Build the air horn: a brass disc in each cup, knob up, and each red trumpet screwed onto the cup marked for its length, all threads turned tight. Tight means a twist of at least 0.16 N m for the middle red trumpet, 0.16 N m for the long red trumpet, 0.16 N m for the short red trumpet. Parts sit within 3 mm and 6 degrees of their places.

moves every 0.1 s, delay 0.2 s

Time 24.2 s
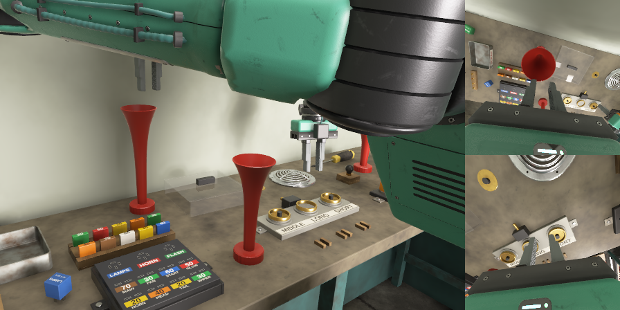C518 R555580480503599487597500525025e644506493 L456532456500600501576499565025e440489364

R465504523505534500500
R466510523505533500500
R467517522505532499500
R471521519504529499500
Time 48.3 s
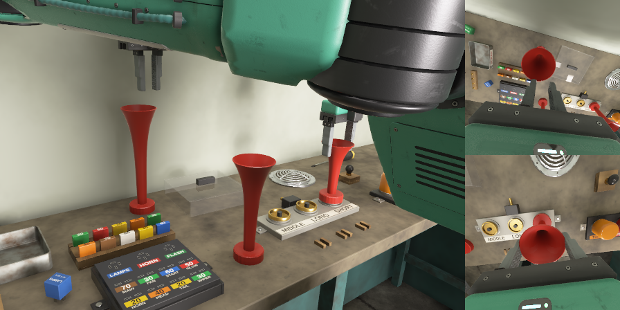C518 R569566472500600502577499564076e658495491 L456531456500600501576499565025e440486364

R501500499500555501500
R501499499501554502500
R501499499501555502500
R501499499501555502500e500503500
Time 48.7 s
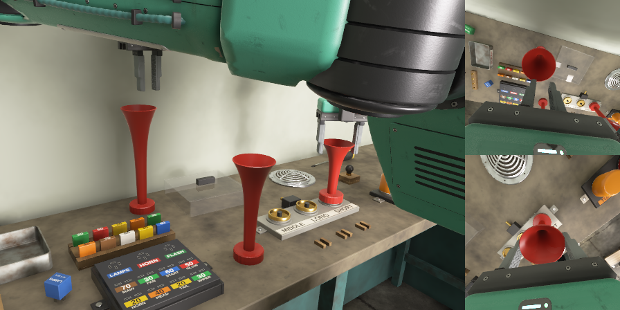C518 R569566472501600502600499494076e657496491 L456531456500600501576499565025e440487364

R501499499501555502500
R501499499501555502500e501501500
R501499499502555502500
R502499499502555501500
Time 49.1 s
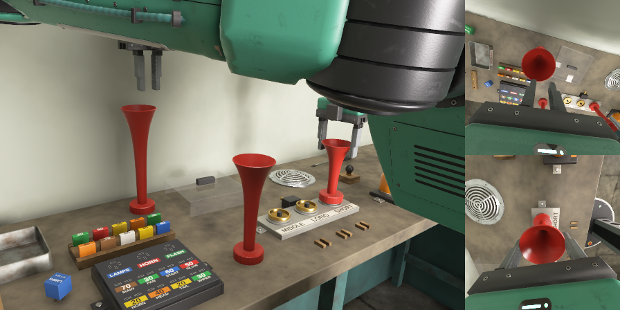C518 R568567472501600501564500423076e658498491 L456531456500600501576499565025e440486364

R502499499502555501500
R502499499502555501500e498502500
R502499499502554500500
R502500498501555500500
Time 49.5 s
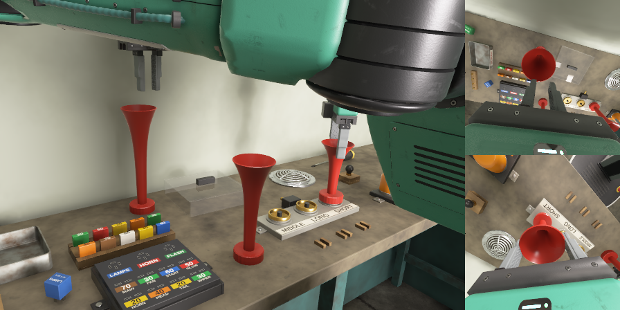C518 R568567472500600501485501401075e658499491 L456532456500600501576499565025e440486364

R502500498501556500500e499501501
R502500498501555500500
R502500498501554500500
R502500498501555500500
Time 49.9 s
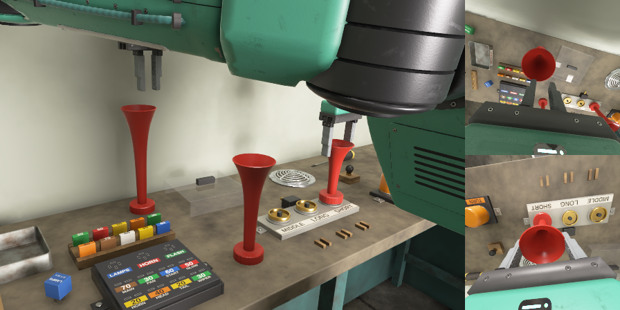C518 R568567472499600501417500444075e659500491 L456531456500600501576499565025e440487364

R501500498501555501500e497504500
R501500498501555501500
R501500498501553501500e498503500
R501499498501544501500
